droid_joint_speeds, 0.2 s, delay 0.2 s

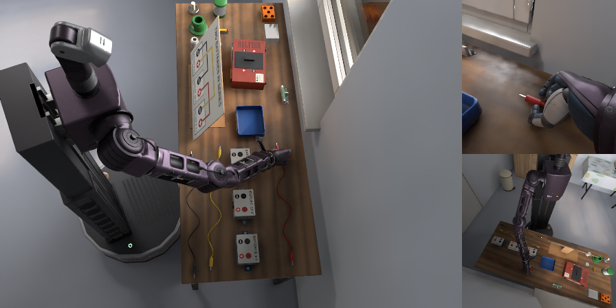R joints 45 24 -75 38 37 -9 73, 621 -188 -1, 22 42 -88, 93 -36 5, 12, tips 14 22 90, 14 58 92, 5 36 63, -8 34 55, -18 33 50. Torso joints 725. Base. Camera 90 -630 1503, 22 31 -92, 90 -43 7

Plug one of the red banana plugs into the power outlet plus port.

[0.05, -0.02, -0.16, -0.05, 0.13, 0.03, -0.04, 0.92, 0.000, 0.000, 0.000, 0.005, -0.005, 0.000, 0.000, 0.000, 0.000, 0.000, 0.000, 0.000, 0.000, 0.000, 0.000, 0.000, 0.000, 0.000, 0.00]
